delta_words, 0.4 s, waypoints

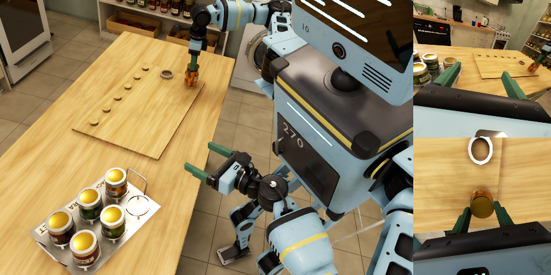R 52 671 1113, 1 100 -1, 11 1 99, 52. L 79 586 519, -79 17 59, 59 0 80, 92. Base. Camera 786, 11 70 71, 99 -16 0

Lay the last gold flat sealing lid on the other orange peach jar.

R down 4 tipaway 0 open 15 L right 0 B500500500
